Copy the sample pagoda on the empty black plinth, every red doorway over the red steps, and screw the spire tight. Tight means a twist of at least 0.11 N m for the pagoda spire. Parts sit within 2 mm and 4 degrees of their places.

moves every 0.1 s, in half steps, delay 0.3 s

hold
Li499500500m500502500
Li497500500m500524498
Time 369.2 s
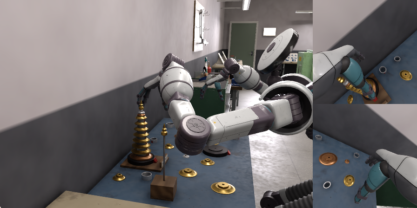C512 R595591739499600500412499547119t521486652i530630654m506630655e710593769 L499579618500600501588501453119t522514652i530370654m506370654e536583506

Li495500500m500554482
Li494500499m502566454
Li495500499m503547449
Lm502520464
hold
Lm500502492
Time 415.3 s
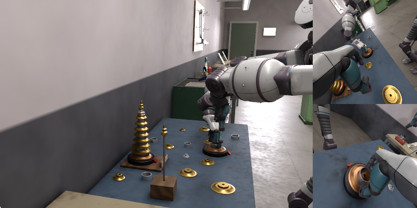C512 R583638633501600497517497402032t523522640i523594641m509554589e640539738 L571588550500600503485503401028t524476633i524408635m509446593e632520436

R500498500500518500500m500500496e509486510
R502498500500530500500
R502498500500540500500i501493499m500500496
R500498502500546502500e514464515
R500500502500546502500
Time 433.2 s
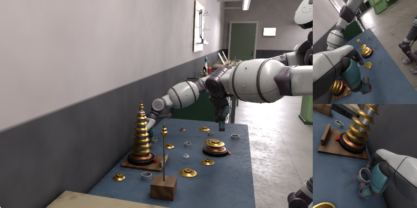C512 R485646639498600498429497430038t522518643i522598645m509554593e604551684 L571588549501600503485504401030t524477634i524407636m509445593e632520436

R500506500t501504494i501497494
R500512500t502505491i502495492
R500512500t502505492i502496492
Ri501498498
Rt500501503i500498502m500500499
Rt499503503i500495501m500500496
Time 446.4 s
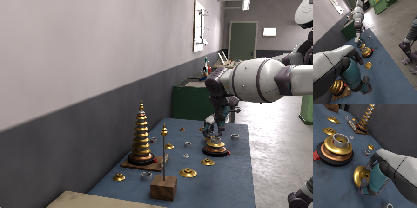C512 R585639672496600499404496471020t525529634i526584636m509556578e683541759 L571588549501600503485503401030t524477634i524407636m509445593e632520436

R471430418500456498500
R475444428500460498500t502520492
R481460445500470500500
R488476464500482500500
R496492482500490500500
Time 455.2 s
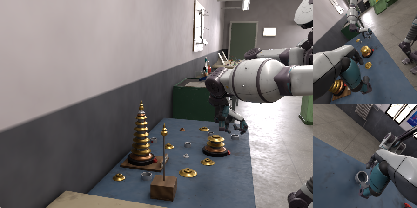C512 R627640693503600498597497477035t523520640i523597642m509554593e666526755 L571588549501600503485503401030t524477634i524407636m509445593e632520436

R500500500502490500500
R500500500
hold
hold
R500500500500506500500
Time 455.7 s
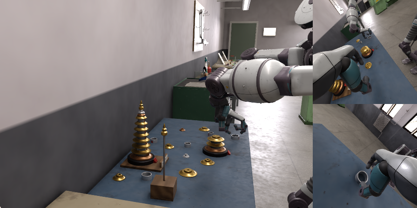C512 R627640693504600500600496500035t523520640i523597642m509554593e662526754 L571588549501600503485504401030t524477634i524407636m509445593e632520436

R500500500500516500500
R500500502500530500500
R500500502500542500500
R500500502500554500500
R500500502500560500500
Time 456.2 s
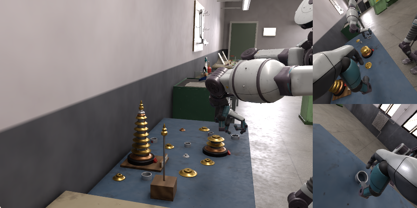C512 R627640693504600500600496492035t523520640i523597642m509554593e664526755 L571588549501600504485504401030t524477634i524407636m509445593e632520436

R500500502499564502500e560502521
R500500502499564502500
R500500500498564500500
R500502500498564500500e564498518
R500500502499564502500
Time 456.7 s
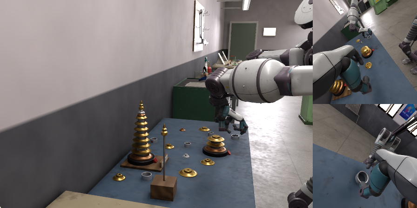C512 R627640693503600499586497448035t523520640i523597642m509554593e674528759 L571588549501600504485504401030t524477634i524407636m509445593e632520436

R500498502499564502500
R502500501498564500500
R502500501498564500500
R500500500499564502500e574492510
R500500500499564502500
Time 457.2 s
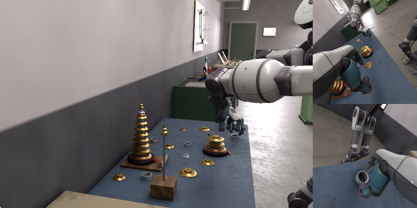C512 R626640694502600498543497410035t523520640i523597642m509554593e692528763 L571588549501600504485504401030t524477634i524407636m509445593e632520436

R502500500499564502500
R502500500500564502500
R502498500500564502500
R500498500499564502500
R502500500499558502500
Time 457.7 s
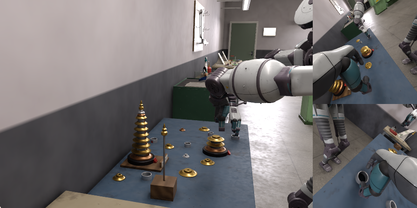C512 R627640694501600497485497401035t523520640i523597642m509554593e710527765 L571588549501600504485504401030t524477634i524407636m509445593e632521436

R501500498500550502500
R501500498501536504500
R500498498499522504500
hold
hold
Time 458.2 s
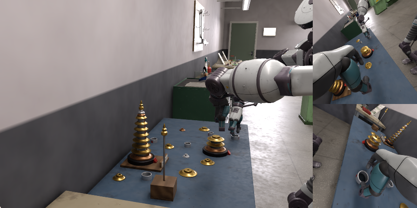C512 R627640694499600498436498423035t523520640i523597642m509554593e724526765 L571588549501600504485504401030t524477634i524407636m509445593e632521436

R500500498500500500500
hold
hold
R500502500500496500500
R500504500500490500500
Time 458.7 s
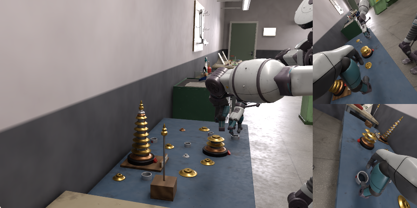C512 R626640694498600497429496430035t523520640i523597642m509554593e726526765 L571588549501600503485504401030t524477634i524407636m509445593e632521436

R499506502502482500500
R499508502502476500500
R498510500500474500500
R498514499498474500500
R498518500500482500500
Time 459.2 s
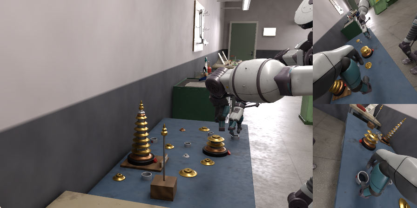C512 R626641694498600498436497423035t523520640i523597642m509554593e723526765 L571588549501600503485504401030t524477634i524407636m509445593e632521436

R498520500500490500500
R500518500
R500516500
R500512502
R500508500
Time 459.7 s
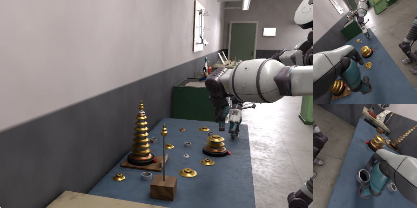C512 R626644694498600497449496414035t523520640i523597642m509554593e718528765 L571588549501600503485503401030t524477634i524407636m509445593e632521436

hold
hold
hold
R500506500t501503494i501496494
R500510500t501505493i501495493
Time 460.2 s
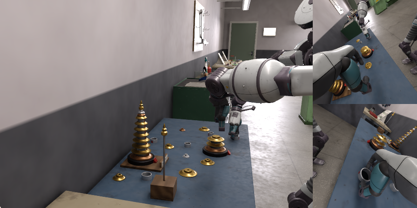C512 R626647694498600497450496414035t523520640i523597642m509554593e717529765 L571588549501600503485504401030t524477634i524407636m509445593e632521436

R500508500i501496495
Rt501504498i501496499
R500500500t500499503i500499500
Rt500501502i501497499m500500498
Rt500505501i501495498m500499496
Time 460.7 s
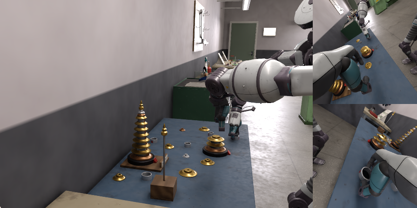C512 R626649694498600497450496414028t524525633i525592635m509554593e716529765 L571588549501600503485504401030t524477634i524407636m509445593e632521436

Rt500507499i501495498
Rt500507498i500494498m500500496
R500494500t501507496m500500496
R500486498i501494499m500500496
R497472497t501506497m500500496
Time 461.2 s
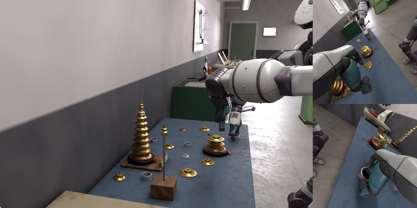C512 R626648694498600497450496414026t524525636i525590635m509553589e716529765 L571588549501600503485504401030t524477634i524407636m509445593e632521436

R492456492500498500500m500500496
R479438480500496498500
R465424465500494498500m500501497e478484501
R452414452500492500500e459480501
R443410441500490500500
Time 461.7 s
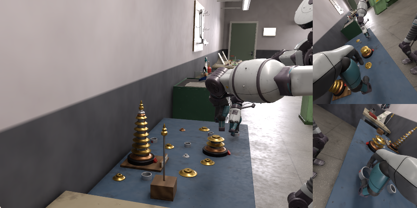C512 R624639692498600497451496413026t524526633i525590635m509554582e718527765 L571588549501600503485504401030t524477634i524407636m509445593e632521436

R437422432500490500500m500501498
R432438427500490500500
R424460421500490498500e380488487
R417478415500490500500e363488476
R413492409500490500500e358498465
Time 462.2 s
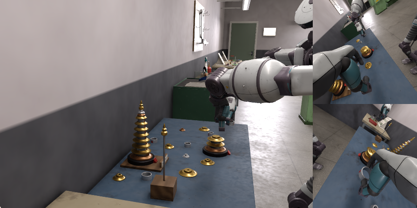C512 R609618676498600497458497409027t524526633i525590635m509555579e702523765 L571588549501600503485503401030t524477634i524407636m509445593e632520436

R411498408500490500500e363502458
R413502409498490500500e369506450
R417504415499490502500e383506449
R432506429499492502500e407508452
R451512448500494502500
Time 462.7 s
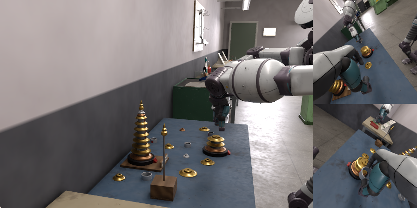C512 R586616652500600497467497406027t524526633i525590635m509556578e665522755 L571588549501600503485503401030t524477634i524407636m509445593e632520436

R472510469
R489510488
R498504499499500502500
hold
hold
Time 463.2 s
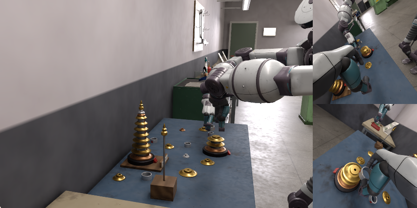C512 R575618640500600497471497404027t524526633i525590635m509556578e649524746 L571588549501600503485504401030t524477634i524407636m509445593e632520436

hold
hold
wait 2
R503502497
R508504492
R519508485500498500500
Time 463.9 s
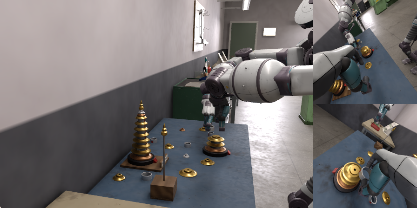C512 R575618640499600497472497404027t524526633i525590635m509556578e649525746 L571588549501600503485504401030t524477634i524407636m509445593e632520436

R526512480
R530514477500498500500
R526514480e493498497
R521516485e493500496
R512516491e495504497
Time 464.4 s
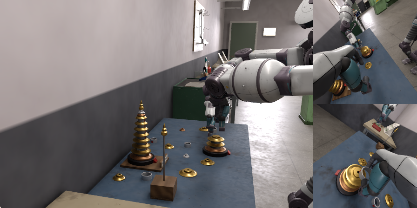C512 R579620637499600497472497404027t524526633i525590635m509556578e649525746 L571588549501600503485504401030t524477634i524407636m509445593e632520436

R505514495
R503518497
R500516500
R500514500
R500510500
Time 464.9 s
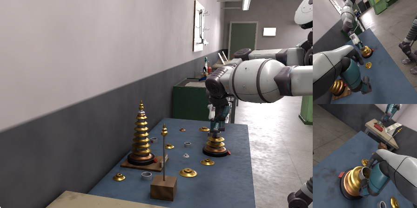C512 R583625634499600497473497404027t524526633i525590635m509556578e647526745 L571588549501600503485504401030t524477634i524407636m509445593e632521436

R500506500
hold
hold
hold
Rt500503499i500497499 L493510504t500497499i501503499
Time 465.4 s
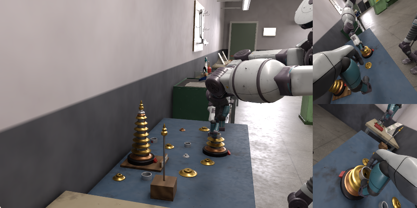C512 R583627633499600497473496404026t524526633i525590635m509556578e647528745 L571588549501600503485504401030t524477634i524407636m509445593e632521436

Rt500500501i500499500 L484524510500498500500t499498500i500502500
Rt500499500i500501500 L467546518500496500500t500493498i501507498m500500497e465502518
L454566525500494500500t500499499i500501499m499500500
Rt500499499i500501500 L440584532500492502500t500498499i500504499
Rt500498500i500501501 L435598538500490502500t500501500i500499500m500500501
Rt499495505i499504507 L433600538500490502500e430528551
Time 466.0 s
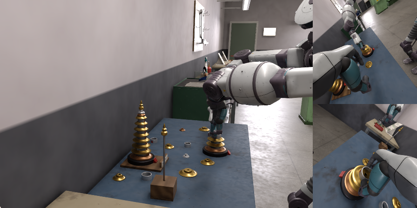C512 R583627633499600497473497404028t524525634i525592635m509556578e647528745 L566595552501600504487504401023t524472633i525412635m509445592e625522440

Rt498495506i498504508 L435598538500490502500e431528555
R500496502t498495506i499502504 L436596535500492502500
R500494502t498494505i500499499 L442594534500492502500
R499484502t498494504 L453578527500492502500
R501466504t499500501m500499506 L469560517
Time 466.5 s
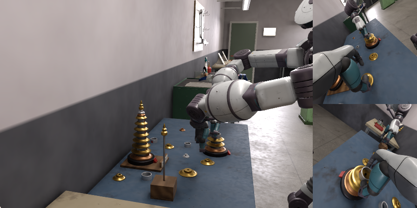C512 R583626633499600497473497404032t524523636i523596642m509556578e647527745 L549620562501600504495504400024t524473633i525411635m508445593e607530453

R508456515t501502499i500501500m500500507e522476515 L485536508
R517454531m500500507e539474526 L497520503
R524454558500502500500m500500507e562476537 L500506500
R533460581m500500506e585482546
R538462594500504500500m500499505e604486550
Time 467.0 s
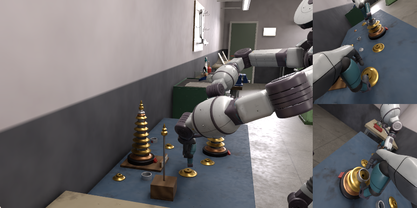C512 R583619636499600497473497404035t523520640i524595640m509555584e652523748 L540637567501600504499504400024t524473633i525411635m508445593e601537461

R541462599500504498500e611490546
R542464603500504498500m500500502e617488543
R543464605500504498500e617490535
R543464605500504498500e615494527
R543462605501504498500e614494521
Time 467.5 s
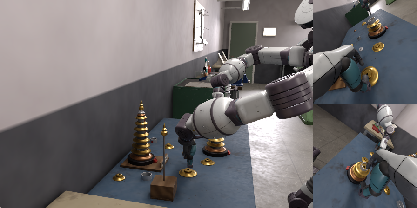C512 R593608658498600497470496405034t523520639i524596640m509554592e679519760 L540637567501600504499504400024t524473633i525411635m508445593e601537460

R543464605501504498500e608498514
R542464603501504498500e600498508
R540464604501506498500e599498504
R540464604
R537466596500504498500
